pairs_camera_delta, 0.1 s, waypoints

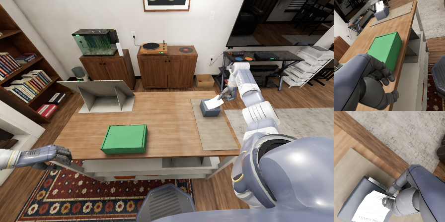R 375 -83 786, -54 56 63, 84 33 43, 0, tips 15 40 124, 18 50 125, 6 44 63, -10 42 56, -22 41 51. L -453 238 489, 21 69 69, -81 53 -27, 19, tips 15 -30 125, 21 -63 125, 4 -63 125, -12 -64 122, -28 -66 109. Base. Head -16 50. Camera 1496, 0 -65 -76

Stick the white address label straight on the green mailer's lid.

R: position x=-17 y=-15 z=-17 rotation rx=-0.1 ry=+0.1 rz=-0.4 grip=+1 thumb thumb_x=+1 thumb_y=+11 thumb_z=-4 index index_x=+1 index_y=-9 index_z=-4 middle middle_x=+0 middle_y=+0 middle_z=-1 ring ring_x=+0 ring_y=+1 ring_z=+0 little little_x=+1 little_y=-1 little_z=+1 | L: position x=+0 y=-1 z=+0 rotation rx=+0.1 ry=+0.2 rz=-0.2 grip=-1 index index_x=+0 index_y=+1 index_z=+0 middle middle_x=+0 middle_y=+0 middle_z=+0 ring ring_x=+0 ring_y=+0 ring_z=+0 little little_x=+0 little_y=+0 little_z=+0 | base forward=+0 left=+0 turn_left=+0.0 | head pan=+0.1 tilt=+0.1
